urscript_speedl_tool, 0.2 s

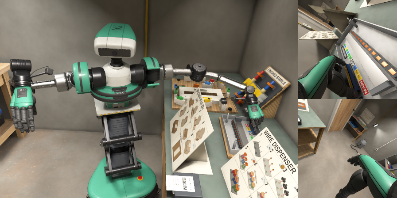R -451 517 720, 0 100 0, 29 0 -96, 96, tips 15 -12 123, 21 106 124, 4 106 125, -13 107 122, -28 104 102. L 652 778 1067, 28 96 -5, 13 1 99, 59, tips 15 4 125, 14 -95 126, 7 -45 63, -10 -43 56, -22 -42 51. Base. Camera 826, 1 49 87, 100 -3 0

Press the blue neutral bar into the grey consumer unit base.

speedl(in_tool([0.000, 0.000, 0.000, 0.00, 0.00, 0.00]), a=5) # right
rq_move(0) # right
set_thumb([0.000, 0.000, 0.000]) # right
set_index([0.000, 0.000, 0.000]) # right
set_middle([0.000, 0.000, 0.000]) # right
set_ring([0.000, 0.000, 0.000]) # right
set_little([0.000, 0.000, 0.000]) # right
speedl(in_tool([-0.011, -0.003, -0.021, 0.01, -0.04, 0.09]), a=5) # left
rq_move(140) # left
set_thumb([0.000, 0.000, 0.000]) # left
set_index([0.000, 0.000, 0.000]) # left
set_middle([0.000, 0.000, 0.000]) # left
set_ring([0.000, 0.000, 0.000]) # left
set_little([0.000, 0.000, 0.000]) # left
set_base([0.000, 0.000, 0.00])
